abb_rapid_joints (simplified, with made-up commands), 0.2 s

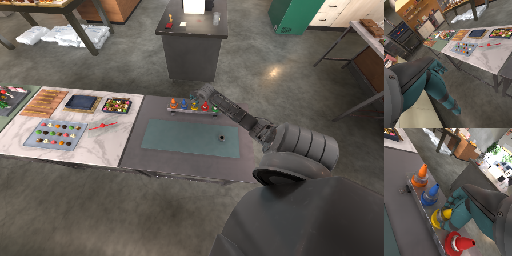R joints -7 36 16 93 22 -60 25, 476 -576 96, 0 0 -100, 84 -54 0, 38, tips 15 17 124, 24 70 125, 6 71 125, -10 43 56. L joints 50 50 -26 114 51 -98 35, 553 293 437, 0 0 -100, -100 0 0, 96, tips 15 12 123, 21 -106 124, 4 -106 125, -13 -107 122. Torso joints 498. Base. Head -60 62. Camera 193 -56 819, 24 -41 -88, -86 -50 0
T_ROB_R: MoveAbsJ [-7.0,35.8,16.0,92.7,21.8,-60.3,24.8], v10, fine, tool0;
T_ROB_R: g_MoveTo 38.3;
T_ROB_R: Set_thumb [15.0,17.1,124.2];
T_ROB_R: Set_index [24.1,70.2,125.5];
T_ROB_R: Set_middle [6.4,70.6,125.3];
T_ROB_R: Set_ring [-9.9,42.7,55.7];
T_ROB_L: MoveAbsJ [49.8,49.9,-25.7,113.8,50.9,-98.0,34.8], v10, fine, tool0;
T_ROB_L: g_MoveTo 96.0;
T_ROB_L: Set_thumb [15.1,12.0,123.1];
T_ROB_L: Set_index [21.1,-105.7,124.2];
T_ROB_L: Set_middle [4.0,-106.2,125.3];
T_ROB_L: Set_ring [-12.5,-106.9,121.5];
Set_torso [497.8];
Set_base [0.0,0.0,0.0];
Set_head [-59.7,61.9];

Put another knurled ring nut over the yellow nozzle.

T_ROB_R: MoveAbsJ [-6.9,35.5,15.8,92.1,21.6,-59.7,24.8], v30, fine, tool0;
T_ROB_R: g_MoveTo 23.3;
T_ROB_R: Set_thumb [16.8,39.8,119.2];
T_ROB_R: Set_index [22.5,58.7,122.8];
T_ROB_R: Set_middle [6.0,59.0,121.3];
Set_base [0.0,-0.1,0.0];
